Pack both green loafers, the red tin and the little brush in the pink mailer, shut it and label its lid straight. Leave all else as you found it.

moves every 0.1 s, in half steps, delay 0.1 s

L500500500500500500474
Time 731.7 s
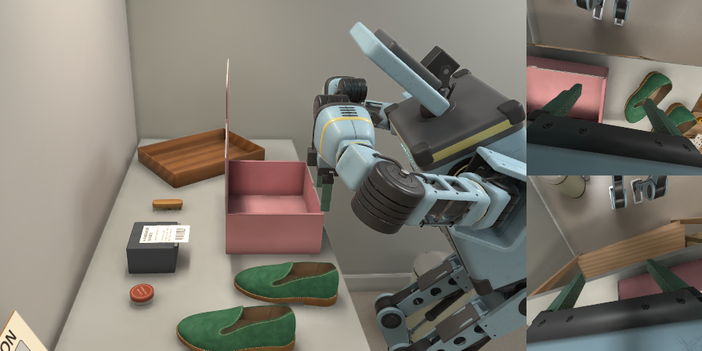C526 R567645582499600500497500400110e564626650 L540636500499600500497500400110e556594424

L533510505510486481500
L584524512527466451500
L608524520538452434500e530558439
L605512524539446428500e540562434
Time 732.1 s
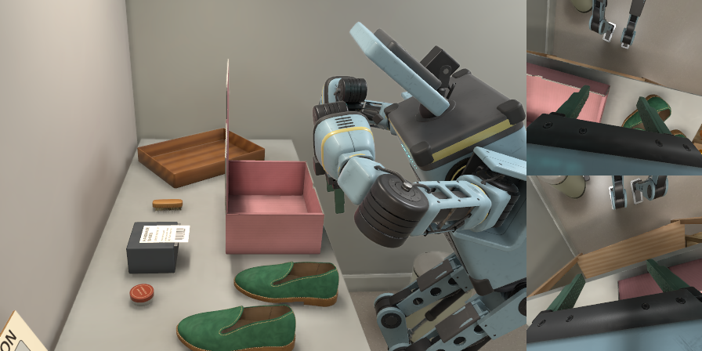C526 R566646582499600500497500400110e564626650 L551639501521597514514512402084e557599420

L587490530537446426500e543556442
L570470535535444424500e547550445
L545456534533442423500
L521448528529442423500
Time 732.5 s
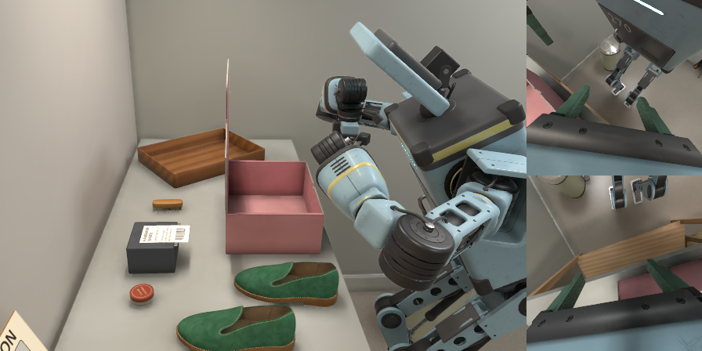C526 R567646582499600500497500400110e564626650 L569636508553566553561514422084e566610408

L496444522525442421500
L480442518521444422500
L459446510518444420500e553520465
L440452502516444418500e549514471
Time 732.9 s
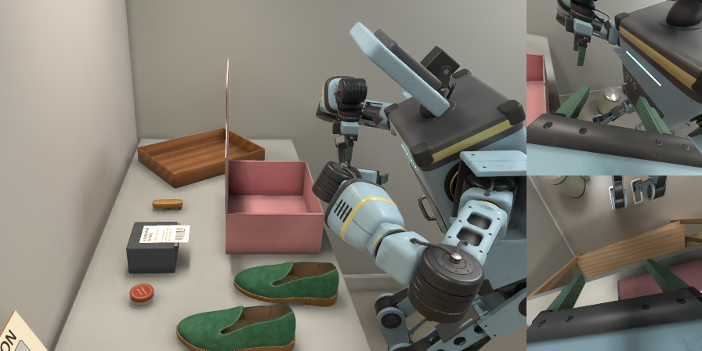C526 R566645582499600500497500400110e564626650 L567624512549524584587480455084e576619399

L423460491516446418500e546510476
L414466484516448420500
L403476475514448418500
L398492464514450416500
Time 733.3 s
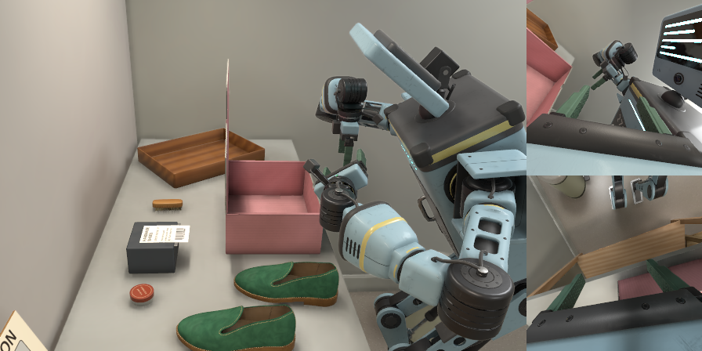C526 R566645582499600500497500400110e564626650 L550616510515492599572432484084e586621393

L393506454514450418500
L391516448514450418500
L385534435511444423500
L381556415505436427500
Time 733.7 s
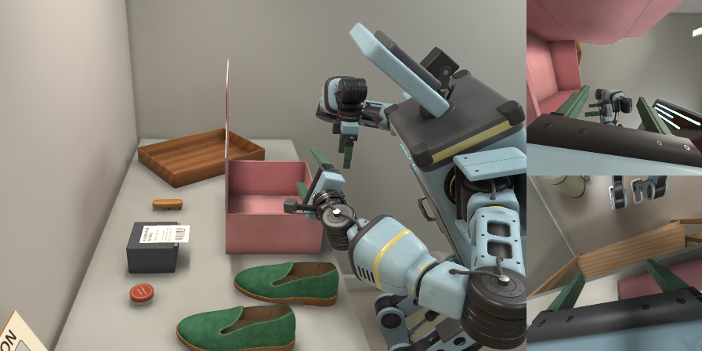C526 R567645582499600500497500400110e564626650 L526618500470487595522403494084e594622390

L392558404502434438500
L413546406503438449500
L429532410508442455500
L439512413520442456500
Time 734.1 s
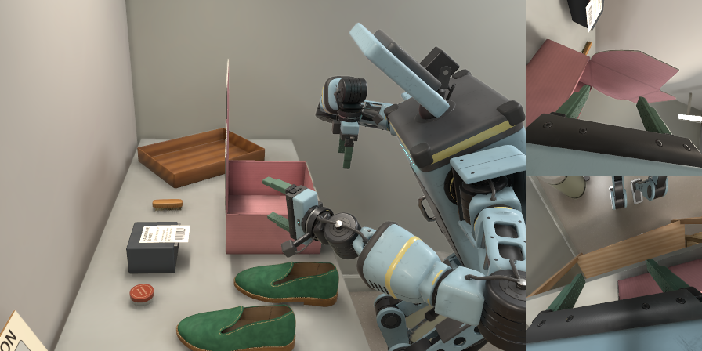C526 R567645582499600500497500400110e564626650 L505630480429508570481402491084e600622388

L450490418532442461500
L465484433544444458500
L484488455555450448500
L500492478563458440500
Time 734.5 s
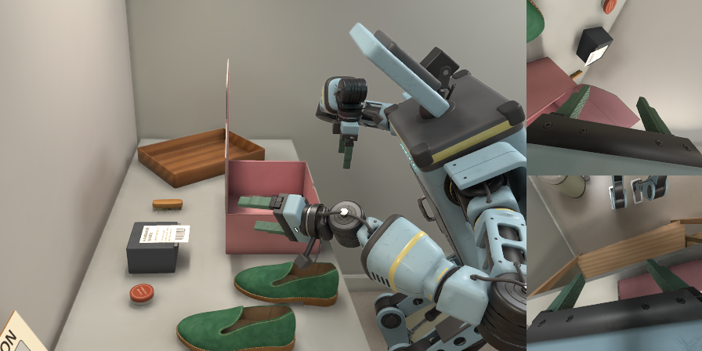C526 R567645582499600500497500400110e564626650 L496629464411521540461421454084e601624388

L514494497564462438500
L530492519562466434500e461490512
L548484540559470428500e448484519
L560482540545470427500
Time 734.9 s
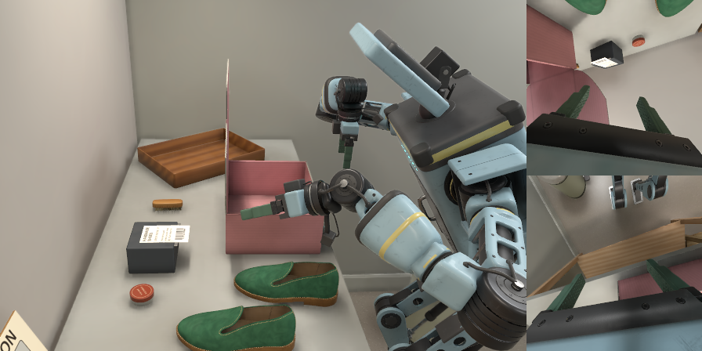C526 R567645582499600500497500400110e564626650 L502626466420551532454482413084e592622391

L568488522525468429500
L571496491502466436500
L571500463482462439500e452458525
L554502459477470454500e464462522
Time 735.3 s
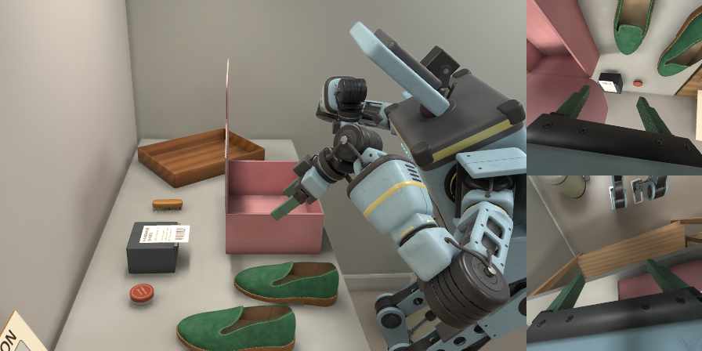C526 R567646582499600500497500400110e564626650 L515624467442579521473506404084e583618395

L526500477486486477500e481480512
Le492496505
L500500498
hold
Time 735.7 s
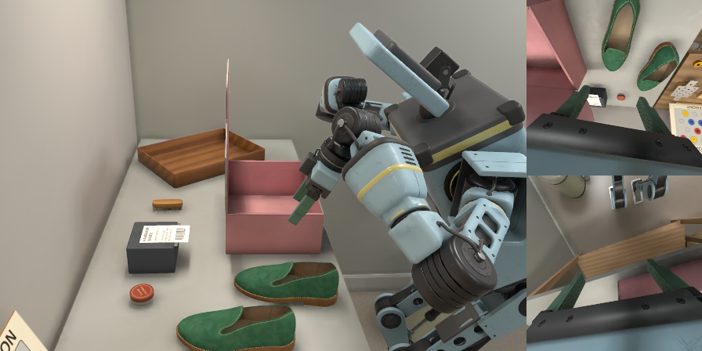C526 R566645582499600500497500400110e564626650 L520624462454588508483500401084e578613398

Re505490508
Re512468517
Re516454523
Re518448522
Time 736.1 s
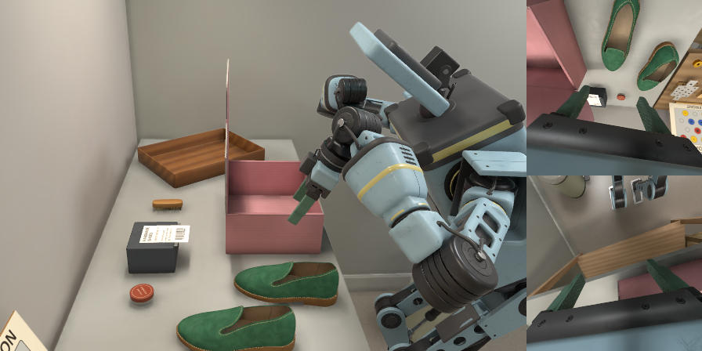C526 R566646582499600500497500400110e565623651 L520624462454588508483500401084e578613398

Re518450518
Re518454516
Re517454512
Re517456510 Le500498500
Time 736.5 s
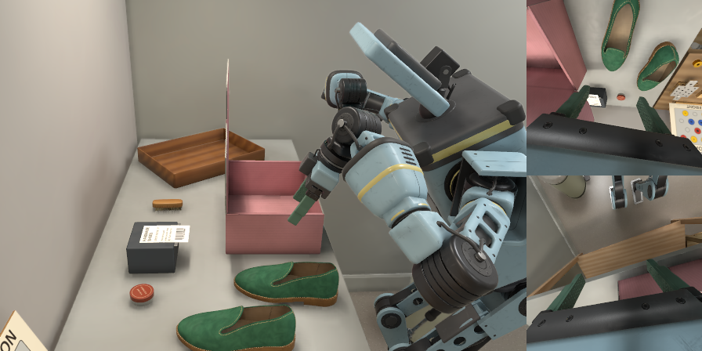C526 R567646581499600500497500400110e568612655 L520624462454588508483500401084e578613398

hold
R500500502
hold
hold
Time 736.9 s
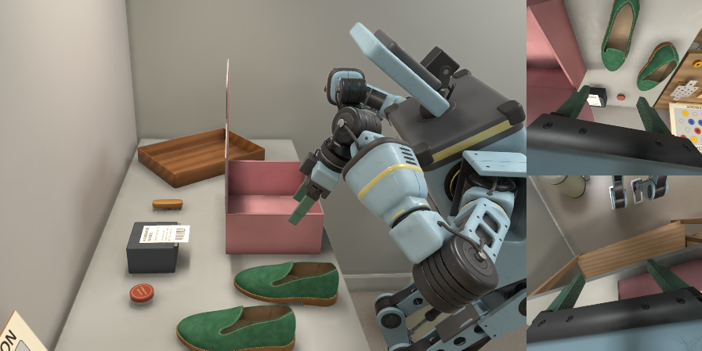C526 R567645582499600500497500400110e571607657 L520624462454588508483500401084e578613398

hold
R478500542496506500460
R454500585492512503460
R446500604490514503460
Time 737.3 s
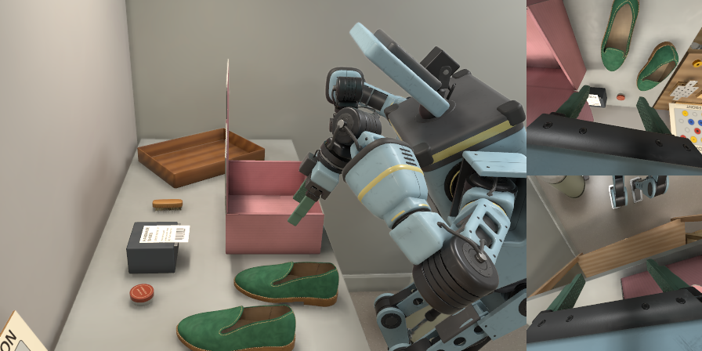C526 R563645587499600498494498400103e574608660 L520624462454588508483500401084e579613398

R448502603492514501460e598516555
R447502599492514501474
R447500599492514503500
R445500602492514503500
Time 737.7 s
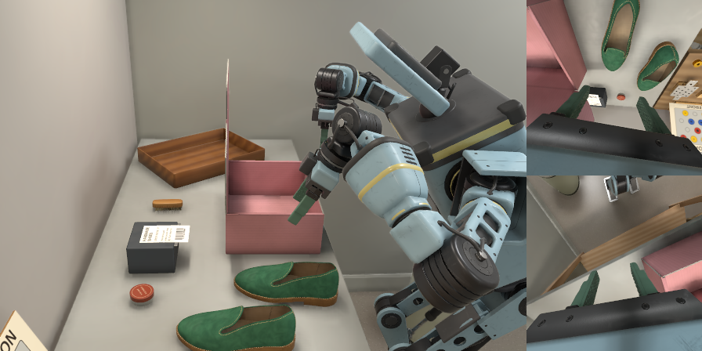C526 R552646609498600491484491402056e596613672 L520624462453588508483500401084e579613398

R445500602492514503500
R445500602492514503500
R445500600492514503500
R445502600492514503500
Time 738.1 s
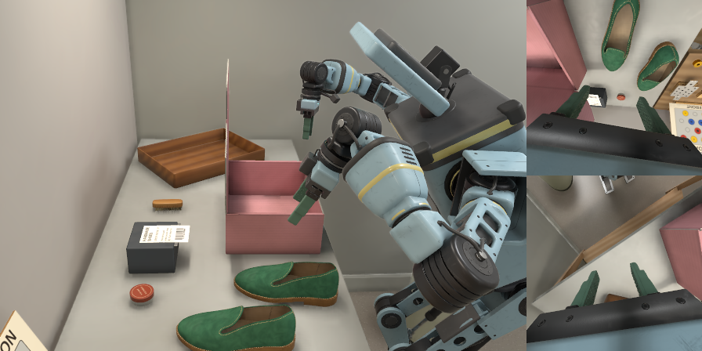C526 R541645631495599484474484405056e606615676 L520624462454588508483500401084e579613398

R445502600492514503500
R445502600492514503500
R449504593494514503500
R467502557
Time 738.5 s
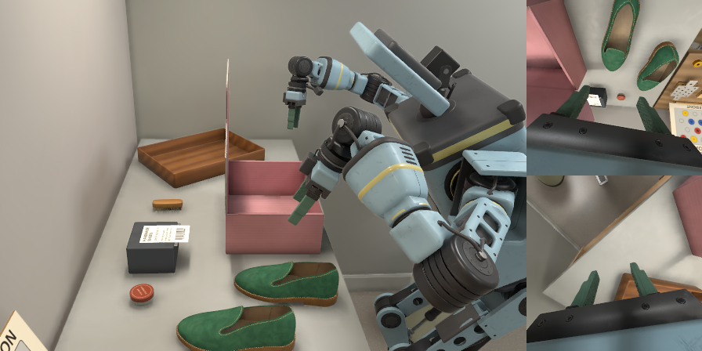C526 R529646653492597478465477409056e607615676 L520624462454588508483500401084e579613398

R488500519
R498500498500500500500
hold
R498500498
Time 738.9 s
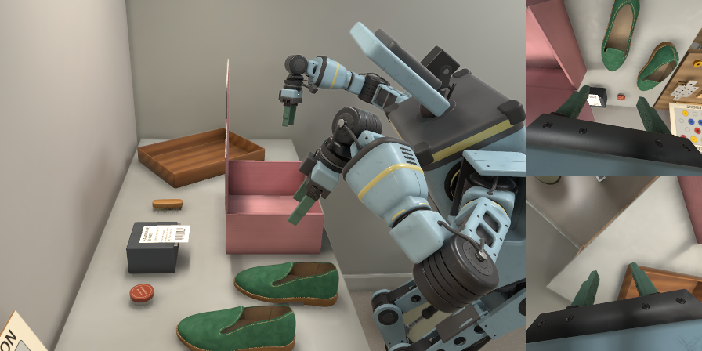C526 R527646658491597478463476410056e605616676 L520624462454588508483500401084e579613398

hold
B503497506
B508491516
B514485528
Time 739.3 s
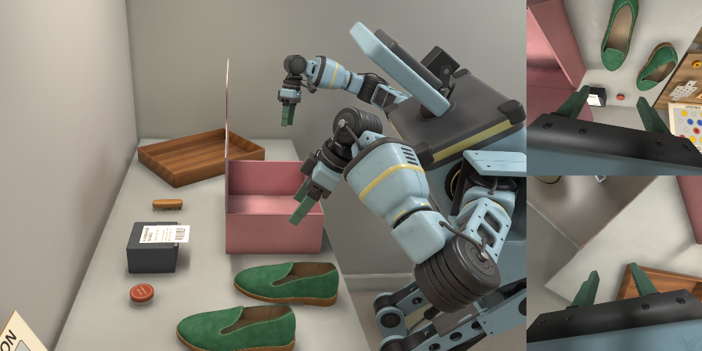C526 R525645657491597478464476410056e604616676 L521624461453588508484500401084e579613398

B520480539
B525475548
B529471555
B532469561
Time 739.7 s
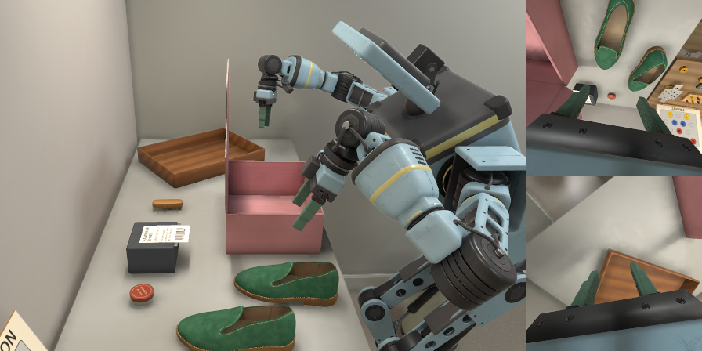C526 R501646651494597477475476406056e580616679 L521624456453588502497500400084e586613400

B535467565
B535467565
B534468564
B532469561
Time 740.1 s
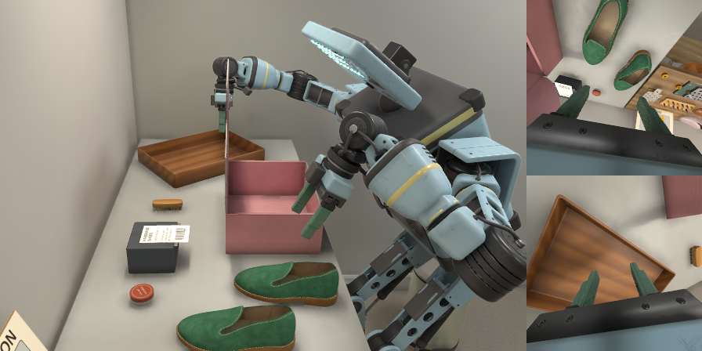C526 R465646635499597476494476403056e539616678 L522624448453588493516500401084e597613405

B529471557
B526475550
B521479541
B515485530
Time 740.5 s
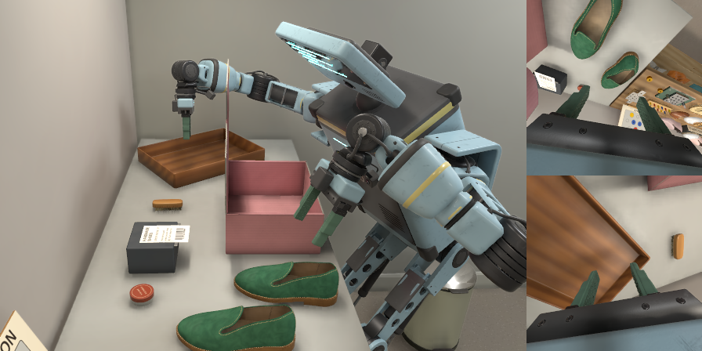C526 R438646617503597476510476403056e502616670 L525624442455588485532500405084e607613412

B509490519
hold
hold
hold
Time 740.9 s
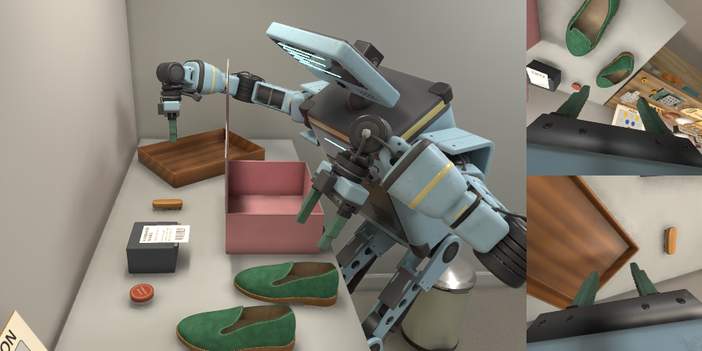C526 R431646611504597476514476404056e489616666 L526624440456588483536500407084e610613415

hold
hold
hold
hold
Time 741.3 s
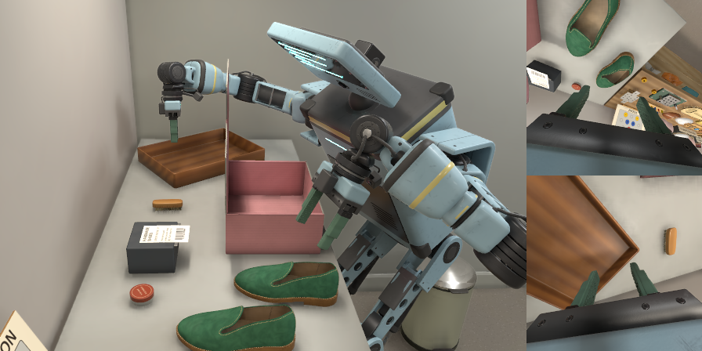C526 R431646611504597476514476404056e489616666 L526624440456588483536500407084e610613414

hold
R495518450 L452520503500506500494
R493534402500502500500 L404540505500512500500
R492544378 L382552505500516500500
R496542378500502500500 L384550505500516502500
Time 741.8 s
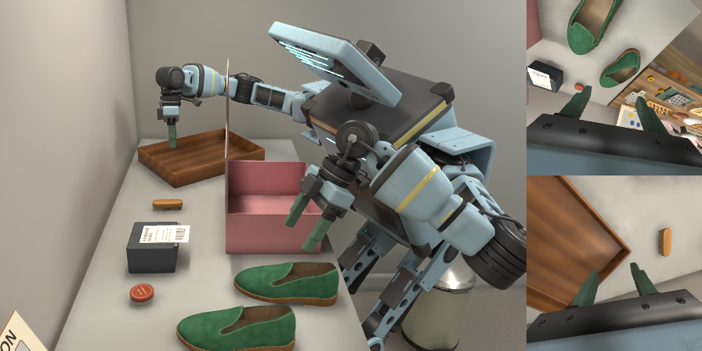C526 R431649601504597476514476404056e485617661 L517628441455588485532500405078e602615415

R505538383 L388548507498514502500e421520518
R511534382498502502500e462510435 L388550507498514502500e420518524
R515534382e465508431 L386550505500516502500e422520528
R516530390498502500500e469510431 L388552505500516502500e425520531
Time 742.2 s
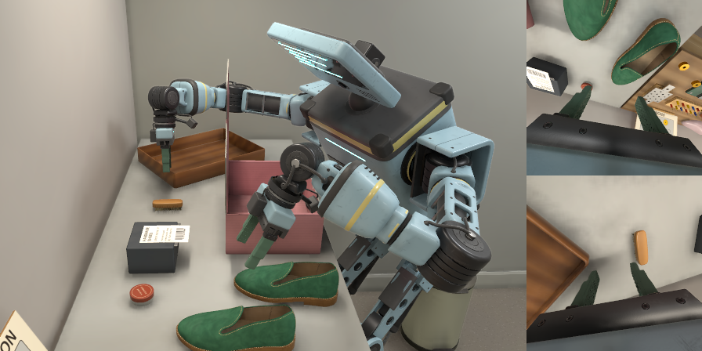C526 R431659572503597476512476404056e474621643 L489641443454588491520500402078e580621421

R511520431500502500500 L388556507498514504500
R504506478 L391554511498514504500
L393550520498514502500
L395550532500514502500
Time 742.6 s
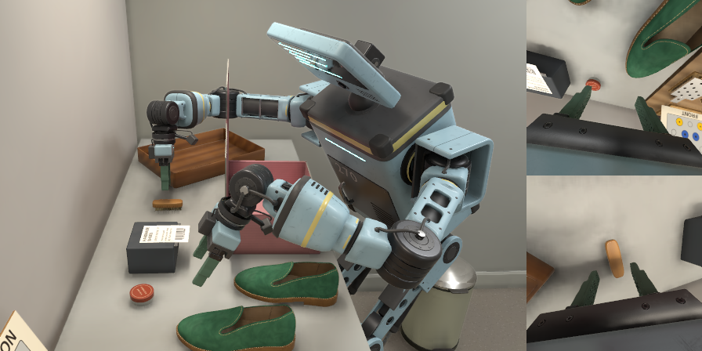C526 R433662559503597477511476403056e471622637 L468651444452588496510500400078e567624427

L398550546500516502500
L411548553498514502500
L445528537498508502500
L481508514
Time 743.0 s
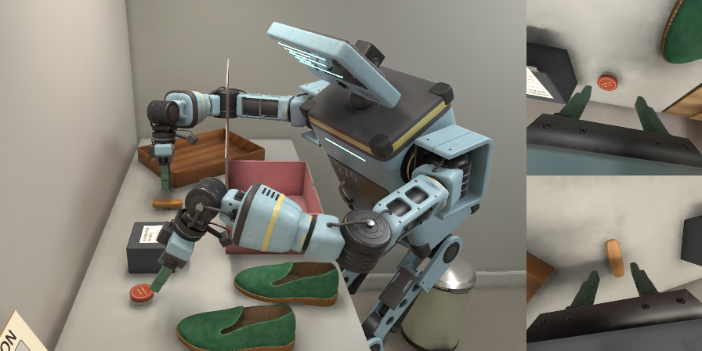C526 R433662559503597476511476404056e471622637 L447662454452588501499500400078e550627442

hold
L500500498
hold
hold
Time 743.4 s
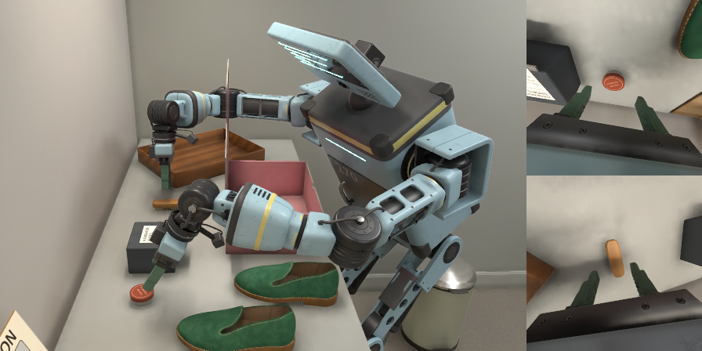C526 R433662559503597476511476404056e471622637 L445663455452588501498500400078e548628444

hold
R501536486504500502500 L484534504
R500570476506500501500 L468568505e477518532
R500580476 L464576503
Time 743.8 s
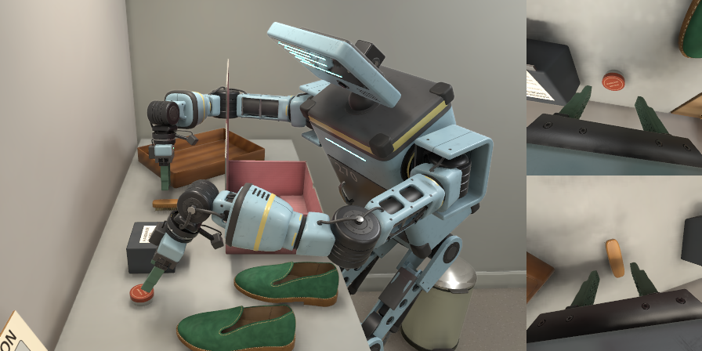C526 R433664559502597477511477403056e471623636 L444665455451587501498500400078e547629446

R500564484502498500500 L468556501
R503536492 L484532502
hold
hold
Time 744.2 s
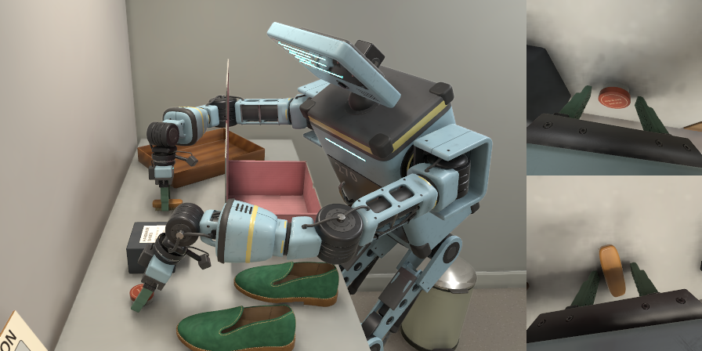C526 R433677555502598480512480403056e470628633 L438678457452588501497500400078e542632453

R502510498498500498460 L498502498500500500460
hold
hold
hold
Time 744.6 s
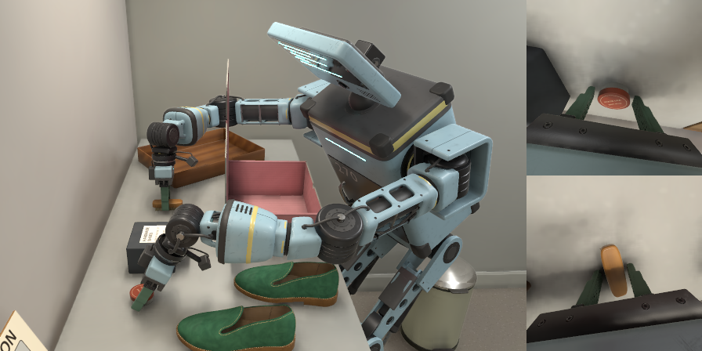C526 R433677556502598480512480403037e470628633 L438678456452587501497500400060e542632453

hold
hold
hold
hold
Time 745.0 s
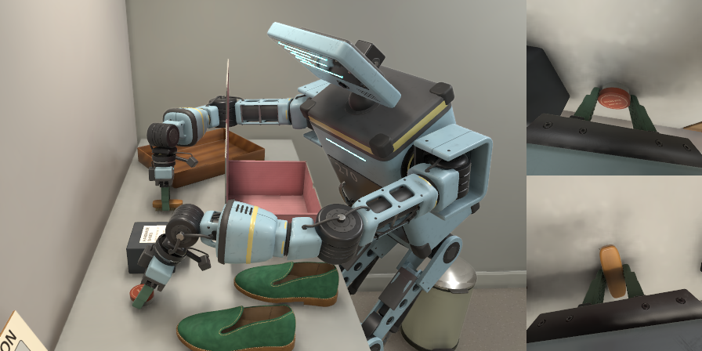C526 R433677554503598479512479403031e470628633 L438678456452587501497500400052e542632453

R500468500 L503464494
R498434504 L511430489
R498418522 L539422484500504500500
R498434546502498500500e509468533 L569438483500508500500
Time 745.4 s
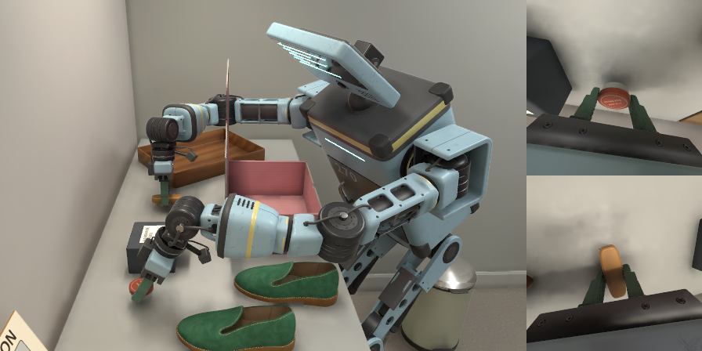C526 R433670555503598479512479403031e470626633 L439671455451587501498500400052e543629451

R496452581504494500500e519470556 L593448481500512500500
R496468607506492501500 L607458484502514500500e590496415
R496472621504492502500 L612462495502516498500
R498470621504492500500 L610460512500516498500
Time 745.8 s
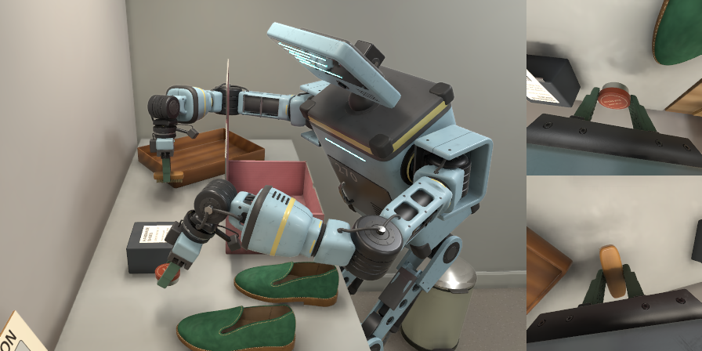C526 R432660571502598481515481403031e474620644 L457659451451587505490500400052e558628434

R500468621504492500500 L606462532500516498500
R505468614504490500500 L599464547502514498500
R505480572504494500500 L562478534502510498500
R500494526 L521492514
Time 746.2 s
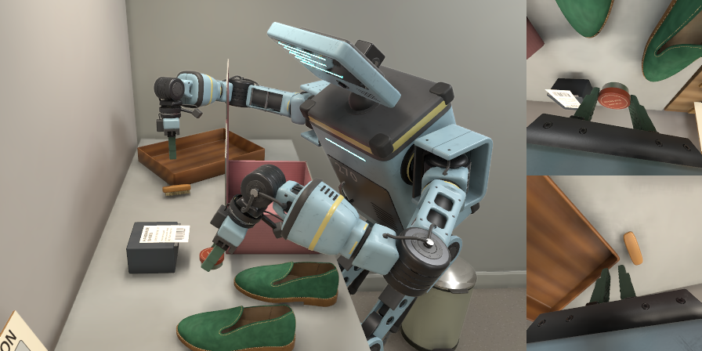C526 R433653597503599484522483404016e483618659 L479650456452587510480500402052e574627423

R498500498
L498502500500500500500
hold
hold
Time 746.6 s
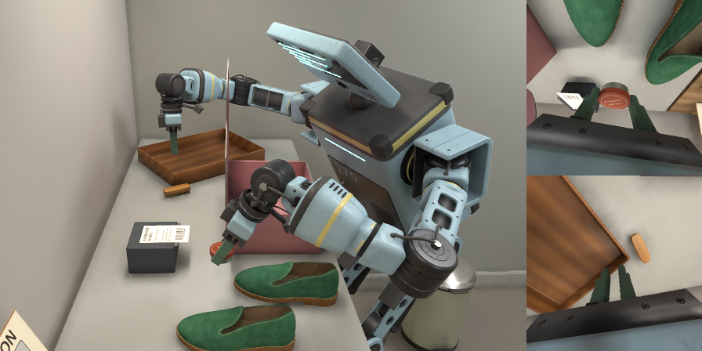C526 R433652600503599485523485404016e484617660 L482649457453588511478500403052e576626423

hold
R497518452508482503531 L535482533500506500500
R499536404517464506500 L573462565500512500500
R507546383519456508500 L587456574500514500500
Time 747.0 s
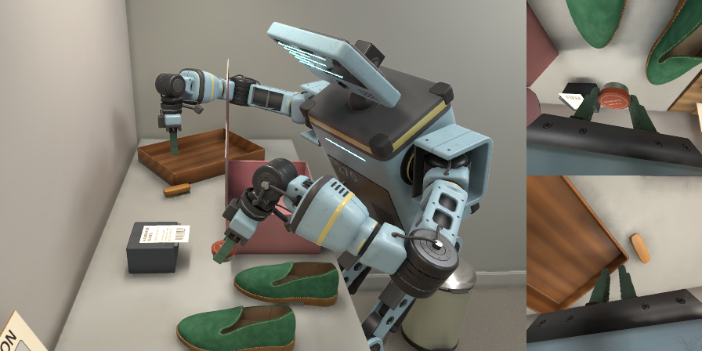C526 R433653596503599487527487405024e482618658 L485648461453587512476500403052e577626422

R512546394519460506500 L588458576500516498500
R510530437511476505500 L588456578500514498500e513474493
L582458575500514498500e509472493
L553474547
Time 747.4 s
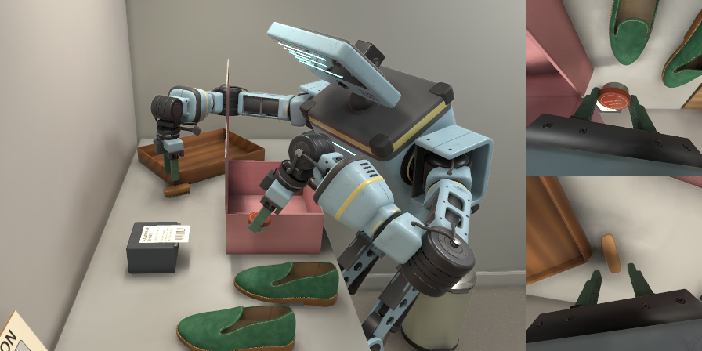C526 R434662575500600500552500415047e472621641 L503639476454587516466500406052e581622420

R500498502500500500500 L520492518
R500500498
hold
R500506502
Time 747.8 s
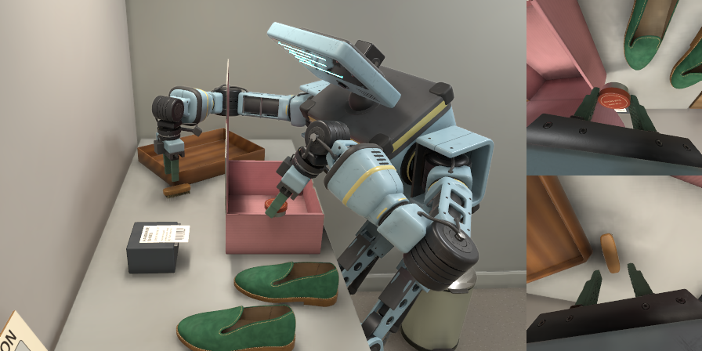C526 R434662575500600500552500415047e472621641 L510635482455588518463500407052e582620420

R503536508500498500500e505506510
R503570512e507518513
R503578508e507524511
R502568504e505522506
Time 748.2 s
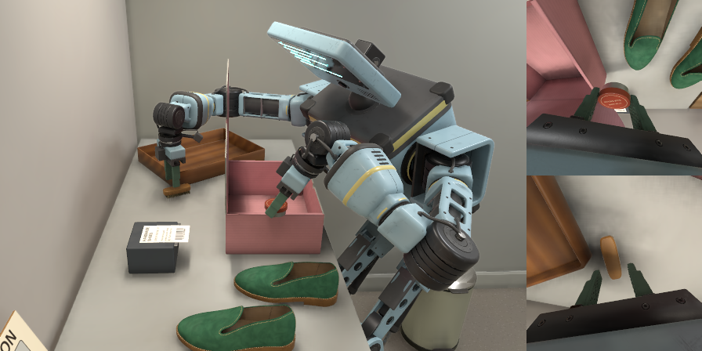C526 R435669577500600500553500415047e473623642 L510635482455588518463500407052e582620420

R502538500500498500500
R500512500
hold
R500500500500500500468
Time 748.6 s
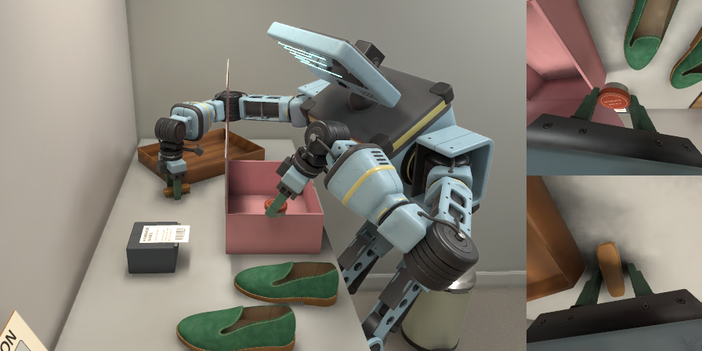C526 R435679577500600500554500416047e474626643 L510635482455588518463500407052e582620420

hold
hold
hold
hold
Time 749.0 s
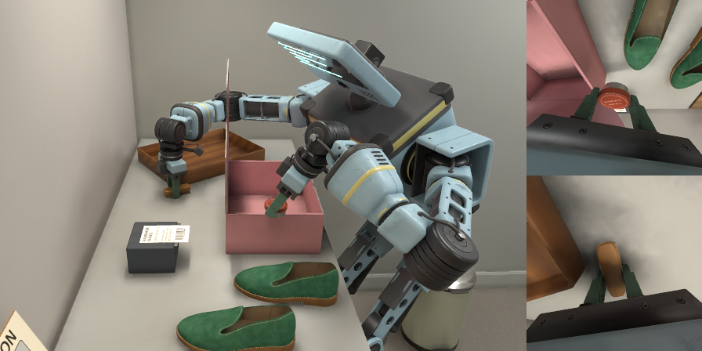C526 R435679577500600500554500416028e474626643 L510635482455588518463500407052e582620420

hold
R500462498
R498422498
R500404496
R500410500500502500500
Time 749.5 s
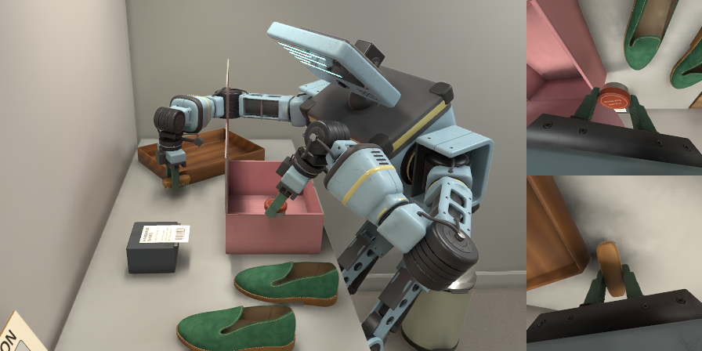C526 R435668577500600500554500416028e473623643 L510635482455588518463500407052e582620420

R497422514498504498500
R497436534498506498500
R496458563496512498500e523478546
R496474585496518496500
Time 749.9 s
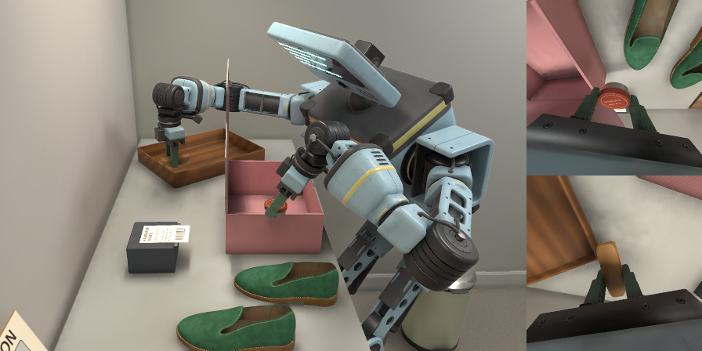C526 R435652582500600499551499414028e474618644 L510635482455588518463500407052e582620420

R495484597494520497500
R495486599494520497500
R495486599494520497500
R497488593496518496500
